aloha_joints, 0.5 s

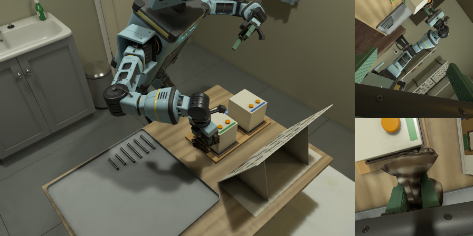R joints 116 74 -79 93 -81 90 -49, 504 -454 129, 7 20 -98, 93 -37 -1, 19. L joints 88 59 -51 124 -46 45 -106, 417 90 255, -4 -98 -20, 55 -19 81, 110. Torso joints 365. Base. Camera 840 -1192 1029, -38 61 -69, 87 50 -4
[1.528, 1.036, -0.886, 2.159, -0.798, 0.783, -1.856, 1.00, 2.027, 1.295, -1.378, 1.625, -1.418, 1.565, -0.853, 0.18, 0.365, 0.000, 0.000, 0.000]

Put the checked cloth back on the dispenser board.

[1.510, 1.036, -0.890, 2.156, -0.798, 0.781, -1.872, 1.00, 1.844, 1.290, -1.437, 1.615, -1.475, 1.339, -0.888, 0.10, 0.370, 0.000, 0.000, 0.000]
